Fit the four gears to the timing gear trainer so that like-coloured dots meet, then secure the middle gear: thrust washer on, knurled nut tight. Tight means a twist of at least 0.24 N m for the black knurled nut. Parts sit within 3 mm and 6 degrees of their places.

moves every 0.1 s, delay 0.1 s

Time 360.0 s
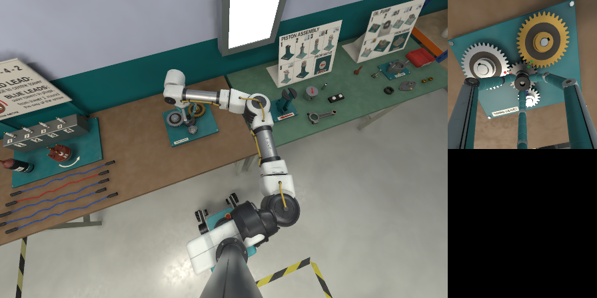C569 R443721384500600500592500461029t500479699i518511700m482511699e528649348

R500498498500513500500t500507498i492494497m508497497e498497500
R499498498500537500500i493494498m507497498
R499498498501559500500
R500499499501572500500i491496497e497498500
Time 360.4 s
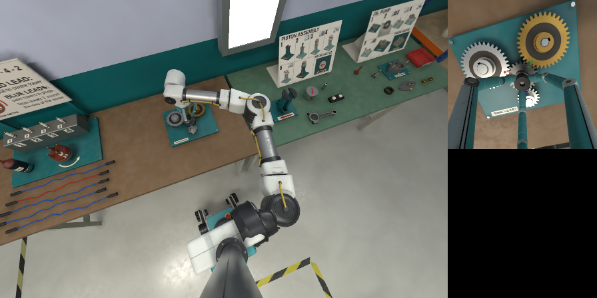C569 R443721384500600500588500452027t500480699i518509699m483510699e529649348

R500499499500576500500
R500498499500578500500
R500498499500578500500e497499500
R500498499500578500500
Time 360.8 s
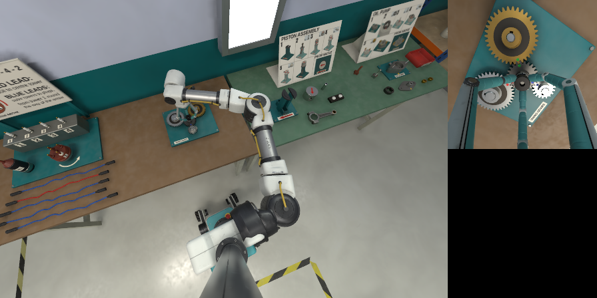C569 R443721384500600500525500403027t500480699i517510699m483511699e529649349

R500498499500578500500t500508498i490494497m508494497e497497500
R500499498500578500500t500509498i488493496m509493497
R500499498500577500500
R500499498500577500500t500508498i488494496e498499500
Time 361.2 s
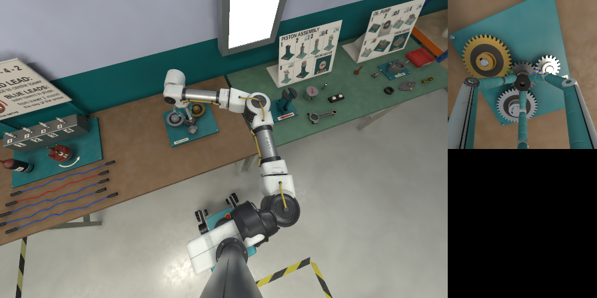C569 R443721384500600500441500419026t500481699i517510699m483511699e528648348

R500498499500577500500t500506498i491495497m507494497
R500498499500578500500t500505499i493496498m505496498e497496500
R500498499500578500500m505495498
R500498499500578500500t500506498i491495497m507495497
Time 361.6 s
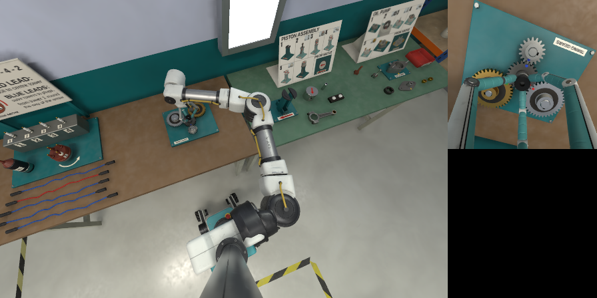C569 R443721384500600500400500493027t500480699i517510699m483510699e528647348

R500499498500578500500m506495498e499498500
R500499498500578500500i492496497
R500498498500578500500t500507498i490494496m507494497e499496500
R500498499500578500500t500508498i488493496m509493497
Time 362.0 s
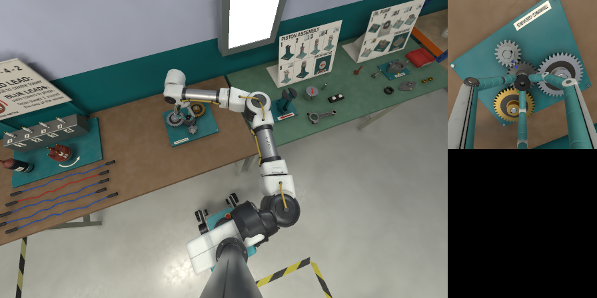C569 R443721384500600499431500573027t500480699i517510699m483510699e529646348

R500498499500578500500t500509497i487492495m511492496e498497500
R500498498500578500500t500510497i486492495
R500498498500578500500i486493495e500494499
R500498498500577500500i485493495m511492496
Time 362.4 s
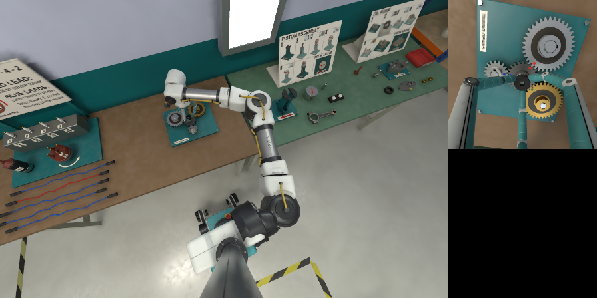C569 R443721384500600499512501599026t500480699i517509699m483510698e529645348

R500498498501577500500
R499498498501578500500e499495499
R499498499500565500500t500505499i493496498m505496498
R500498499500541500500t500499500i501500500m501500500
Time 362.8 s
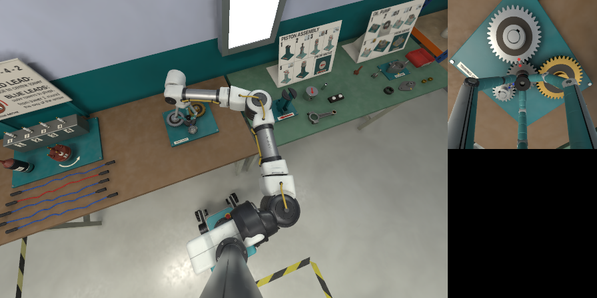C569 R443721384500600500577500564026t500481699i517510699m483510698e529643348

Rm499500500
Rt500499500i501501500m499500500
Rt500498500i501501500m498501500
Rt500498500i502502500m498501500
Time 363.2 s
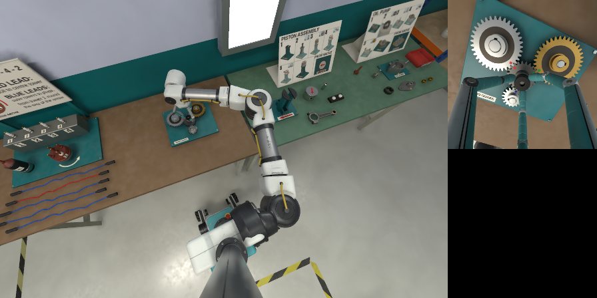C569 R443721384500600500598500522030t500478699i519510699m482511699e529642348

R499499498t500498500
Rt500498500i502501500m498501500
Ri502501500
Rt500499500m498501500
hold
Rt500499500
hold
